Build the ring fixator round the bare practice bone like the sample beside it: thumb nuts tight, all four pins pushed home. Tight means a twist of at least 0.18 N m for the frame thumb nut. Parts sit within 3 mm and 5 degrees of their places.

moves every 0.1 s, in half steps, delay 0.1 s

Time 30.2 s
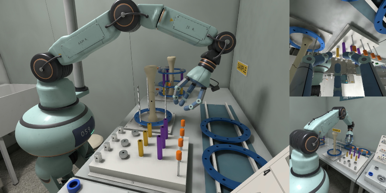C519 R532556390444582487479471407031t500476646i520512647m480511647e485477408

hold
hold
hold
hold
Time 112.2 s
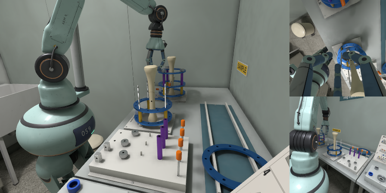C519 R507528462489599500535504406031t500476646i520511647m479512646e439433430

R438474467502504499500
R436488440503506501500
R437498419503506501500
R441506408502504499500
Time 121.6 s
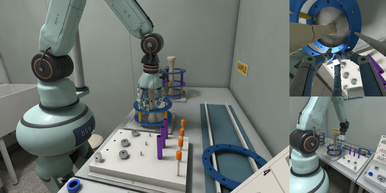C519 R500563405490599509524511404030t500476647i519510646m480511646e448437410

R502486499i501501500
R503476496t500501500i499499500m501500500
R504472494t500505498i494497498m505497498
R507476488t500501500i499500500m501500500
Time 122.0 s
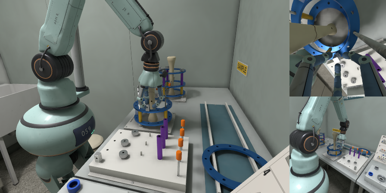C519 R500559404490599509524511404030t500477647i520511646m480512646e446436410

R518480467496500497500t500504498i495497498m505497498
R527488445492500493500t500499501i502501501m499501501
R537502425490502489500
R543514418490502489500
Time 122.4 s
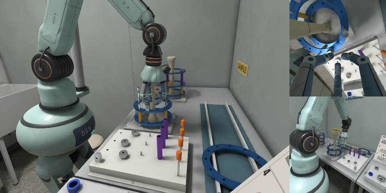C519 R505556396494600506524507403024t500479646i517510646m483510645e446437407

R541518423492502493500
R533514438495502494500
R522510457495502494500
R512506474
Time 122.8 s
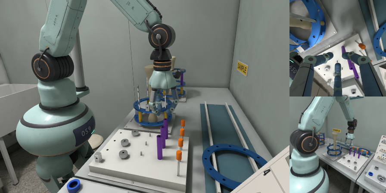C519 R512559381499600501523502403027t500478647i519511646m482511646e451440403

R506502488
hold
hold
hold
hold
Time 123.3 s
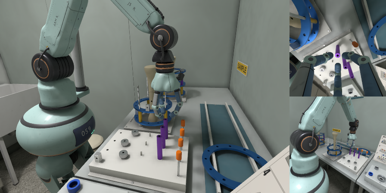C519 R514559378500600500522500403027t500478647i519511646m482511646e452441401

R500508500
R500518500
R500528500
R500534500
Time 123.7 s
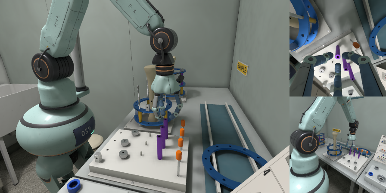C519 R514563378500600500522500403027t500478647i519511646m482511646e453443401

R500528500
R500518500
R500508500
hold
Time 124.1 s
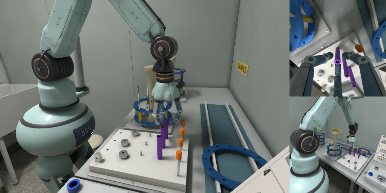C519 R514567378500600500522500403027t500478647i519511646m482511646e455444400

hold
Rt500505500i496498500m503498500
hold
Rt500505500i496497500m504498500
Rt500504500i496497500m504498500
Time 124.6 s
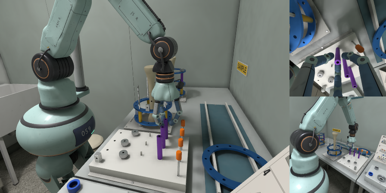C519 R514567378500600500522500403022t500482647i516510647m483510646e456444400

Rt500503500i497498500m504498500
Rt500503499i496498499m503498499
Rt500507497i492496496m507495496
Rt500510495i487493493m511493493
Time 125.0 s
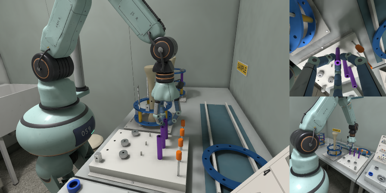C519 R514567378500600500522500403013t500486646i513507647m487508646e456444400

Ri489494494
Rt500508496
hold
R500498500i490494494
R500488500m511494494
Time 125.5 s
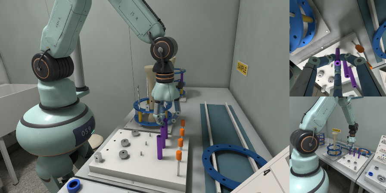C519 R514567378500600500522500403010t500487646i511506646m488507645e456444400

R501478502
R500472504
R498470510
R494454525
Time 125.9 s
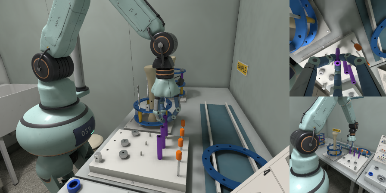C519 R514563378500600500522500403010t500487646i511506646m488507645e453442401

R489434538
R479418550
R473414555
R467414557
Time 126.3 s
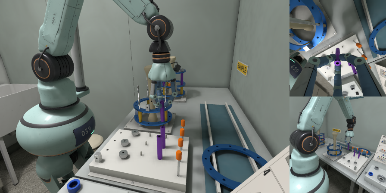C519 R511548387501600499522499403010t500487646i511506646m488507645e441434409

R460414561
R455420563
R451428565
R450434572
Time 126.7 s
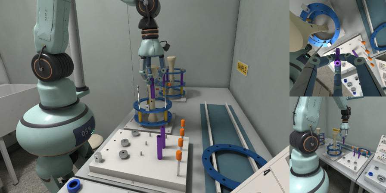C519 R502530401501600499522499403010t500487646i511506646m488507645e423427415

R454442579
R463458590
R476470600
R498490603
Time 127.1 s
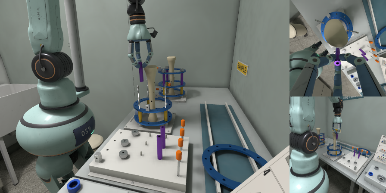C519 R493519416501600499522499403010t500487646i511506646m488507645e412425418

R520504603
R534512590
R538514571
R529512548
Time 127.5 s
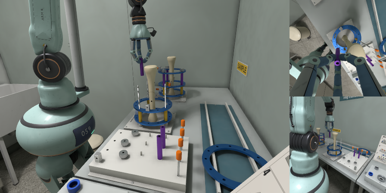C519 R496519439500600499522499403010t500487646i511506646m488507645e419426420

R518508529
R508504512
R504502503
hold
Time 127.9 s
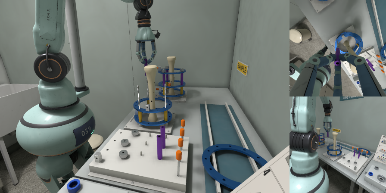C519 R500521445500600500522500402010t500487646i511506646m488507645e422427422

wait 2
R500502500
R502506499
R503510501501500502500
R503512501t499509496i489495494
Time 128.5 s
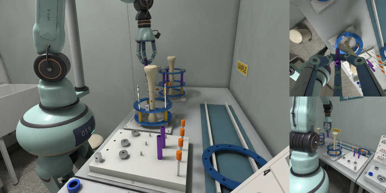C519 R500522444500600500522500403010t500487646i511506646m488507645e423427422

R502510499
R500510500
R500512500
R500512500t499508496i490495495m510495495
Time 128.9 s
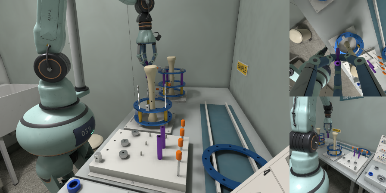C519 R500524445500600501522501403010t500488646i511506646m488507645e424427422

R500508500t499507496i491496495
hold
Rt499507497m509495496
Rt499507497i490495495m510494495
